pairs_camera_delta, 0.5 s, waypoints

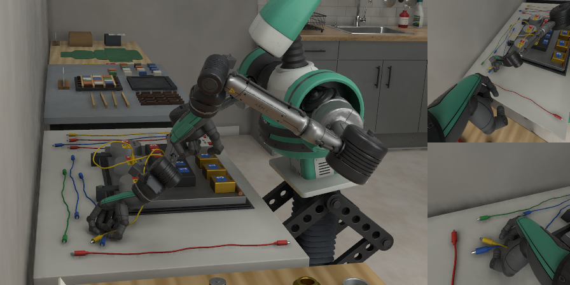R -269 232 1562, -29 94 -20, -87 -17 46, 12, tips 17 28 106, 17 66 107, 6 44 74, -10 40 66, -21 39 60. L -19 31 1358, 34 81 48, 87 -8 -49, 11, tips 17 -28 107, 18 -66 108, 6 -43 74, -10 -40 66, -21 -39 59. Base. Camera 680, 4 -96 -29

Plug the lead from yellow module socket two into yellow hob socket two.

R: position x=-4 y=-2 z=-10 rotation rx=-0.3 ry=-0.8 rz=-0.3 grip=+1 thumb thumb_x=+0 thumb_y=+0 thumb_z=+0 index index_x=+0 index_y=+0 index_z=+0 middle middle_x=+0 middle_y=+0 middle_z=+0 ring ring_x=+0 ring_y=+0 ring_z=+0 little little_x=+0 little_y=+0 little_z=+0 | L: position x=-1 y=+0 z=+0 grip=+1 index index_x=+0 index_y=+0 index_z=+0 middle middle_x=+0 middle_y=+0 middle_z=+0 ring ring_x=+0 ring_y=+0 ring_z=+0 little little_x=+0 little_y=+0 little_z=+0 | base forward=+0 left=+0 turn_left=+0.0
